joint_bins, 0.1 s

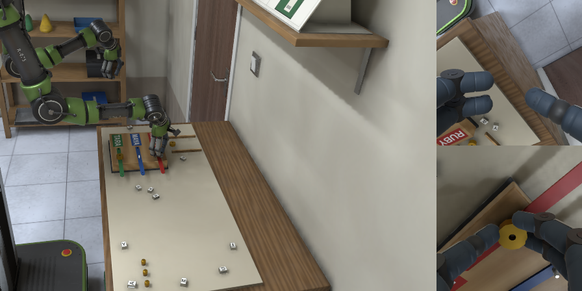R joints -12 10 77 30 -58 130, 560 -72 76, 0 0 -100, -61 -79 0, 15, tips 0 -17 144, 12 11 145, -12 19 146. L joints 18 -11 124 -21 -78 -147, 414 364 216, 2 -1 -100, 61 79 1, 26, tips 0 22 129, 12 -21 131, -12 -21 131. Torso joints 837. Base. Camera 322 -1465 957, 28 82 -51, 96 -27 10

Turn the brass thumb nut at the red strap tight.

128 128 128 128 128 128 1 128 128 128 128 128 128 128 128 128 128 128 128 128 128 128 53 128 128 128 128 128 128 128 128 128 128 128 128 128
